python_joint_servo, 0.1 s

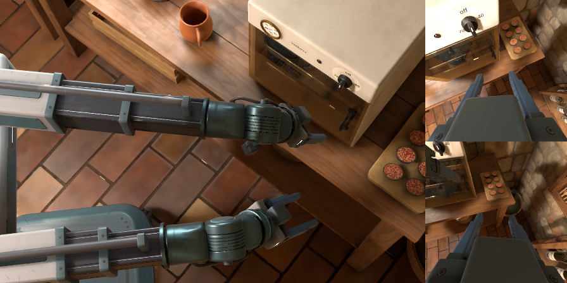R joints 0 48 69 23 -50 -32, 722 -97 388, 64 30 -71, 41 -91 0, 50. L joints -13 110 110 -22 -65 44, 772 86 356, 49 24 -84, 44 -90 0, 50. Torso joints 917. Camera 586 -371 1606, -2 34 -94, 99 -10 -6
right.servo_j([-0.005, 0.048, 0.069, 0.394, -0.868, -0.566])
right.gripper.move(0.050)
left.servo_j([-0.230, 0.110, 0.110, -0.391, -1.136, 0.776])
left.gripper.move(0.050)
torso.move(0.917)

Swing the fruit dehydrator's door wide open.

left.servo_j([-0.230, 0.110, 0.110, -0.390, -1.136, 0.776])
torso.move(0.892)
